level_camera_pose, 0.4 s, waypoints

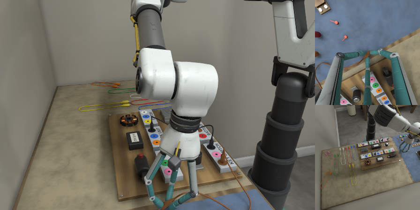R 24 445 392, -14 99 -4, -72 -7 69, 14, tips 0 -12 200, 14 8 200, -11 7 200. Base. Camera 474, 0 44 90, 100 0 0
R506611348486599496428493569014t500500500i500500500m500500500 B500500500

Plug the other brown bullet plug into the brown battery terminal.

R506611348486599496428493569000t500503500i495496500m504497498
